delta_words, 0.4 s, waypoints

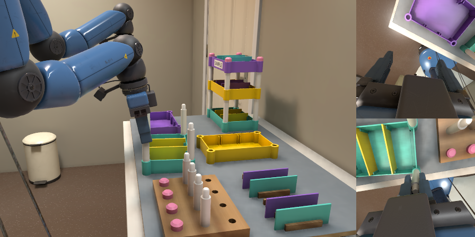R -85 273 736, 17 98 4, 18 0 -98, 18. L -197 177 1138, 0 100 0, 46 0 -89, 94. Base. Camera 394, 0 29 96, 100 0 0

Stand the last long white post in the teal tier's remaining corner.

R right 0 tipaway 0 open 18 L right 0 B500500500
